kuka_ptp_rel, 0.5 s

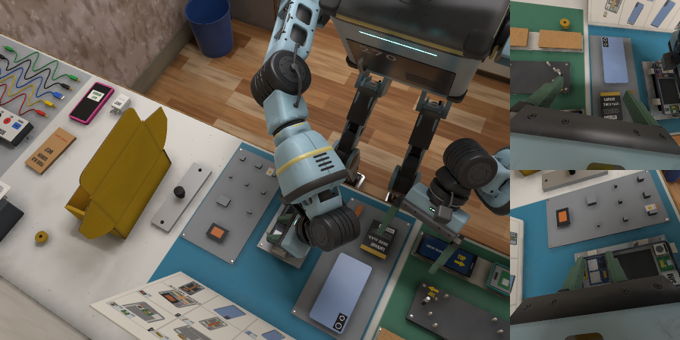R joints 125 -11 -122 48 -85 103 144, 589 -75 895, 0 -63 -77, -100 0 0, 39. L joints 78 43 -42 130 -136 96 47, 522 189 960, 62 -15 -77, -23 -97 0, 110. Torso joints 389. Base. Camera 882 154 1836, -37 -33 -87, -50 86 -11

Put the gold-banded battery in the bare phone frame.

R: PTP_REL {A1 11.36, A2 12.08, A3 -1.02, A4 31.15, A5 -5.86, A6 -10.14, A7 -4.26}
R: GRIP(49.6)
L: PTP_REL {A1 -2.19, A2 3.32, A3 0.64, A4 -2.19, A5 12.32, A6 -12.21, A7 -20.82}
L: GRIP(83.3)
SET_torso({t1 0.9})
